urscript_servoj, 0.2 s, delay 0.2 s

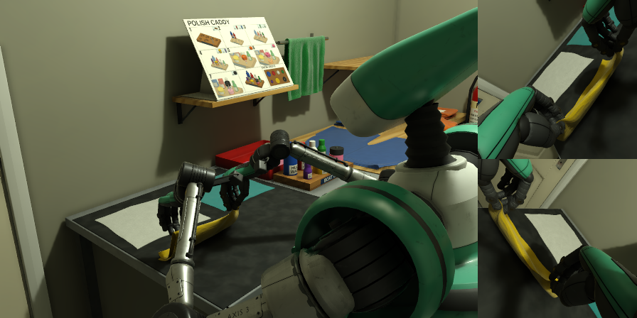R joints 66 33 -43 103 41 -78 22, 619 -94 886, 14 0 -99, 90 42 13, 0, tips 15 45 122, 23 57 125, 4 54 124, -13 51 122, -27 53 110. L joints 62 30 -39 107 34 -82 25, 610 90 888, 15 0 -99, -93 34 -14, 0, tips 17 -45 122, 22 -58 125, 5 -55 125, -13 -52 121, -28 -54 109. Torso joints 160. Base. Camera -153 670 1365, 67 -68 -30, -72 -69 -3
servoj([1.1519, 0.5752, -0.7543, 1.8010, 0.7218, -1.3546, 0.3766]) # right
rq_move(255) # right
set_thumb([0.015, 0.045, 0.122]) # right
set_index([0.023, 0.057, 0.125]) # right
set_middle([0.004, 0.054, 0.124]) # right
set_ring([-0.013, 0.051, 0.122]) # right
set_little([-0.027, 0.053, 0.110]) # right
servoj([1.0760, 0.5157, -0.6847, 1.8597, 0.5918, -1.4349, 0.4447]) # left
rq_move(255) # left
set_thumb([0.017, -0.045, 0.122]) # left
set_index([0.022, -0.058, 0.125]) # left
set_middle([0.005, -0.055, 0.125]) # left
set_ring([-0.013, -0.052, 0.121]) # left
set_little([-0.028, -0.054, 0.109]) # left
set_torso([0.160])
set_base([0.000, 0.000, 0.0000])

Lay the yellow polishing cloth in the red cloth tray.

servoj([1.2260, 0.5339, -0.7434, 1.7323, 0.6980, -1.3389, 0.3538]) # right
set_thumb([0.018, 0.065, 0.112]) # right
set_index([0.020, 0.041, 0.119]) # right
set_middle([0.004, 0.048, 0.121]) # right
set_little([-0.027, 0.052, 0.110]) # right
servoj([1.1695, 0.4901, -0.6848, 1.7749, 0.6048, -1.3936, 0.3908]) # left
set_thumb([0.019, -0.065, 0.112]) # left
set_index([0.020, -0.041, 0.120]) # left
set_middle([0.005, -0.049, 0.122]) # left
set_ring([-0.013, -0.051, 0.121]) # left
set_little([-0.028, -0.053, 0.109]) # left
